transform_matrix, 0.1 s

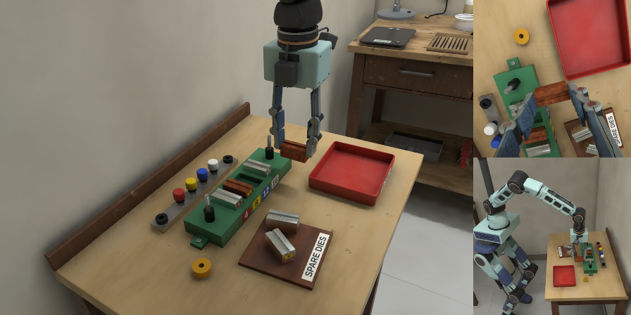R 608 -79 101, 0 0 -100, -94 -33 0, 51. Base. Camera 200 350 465, 67 -48 -56, -62 -78 -7
matrix: 0.329 -0.944 0.001 0.608 -0.944 -0.329 -0.002 -0.079 0.003 -0.001 -1.000 0.101; gripper: 0.051
base: 0.000 0.000 0.000

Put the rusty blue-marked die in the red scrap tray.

matrix: 0.338 -0.941 -0.006 0.582 -0.941 -0.338 -0.007 -0.129 0.005 0.008 -1.000 0.099; gripper: 0.042
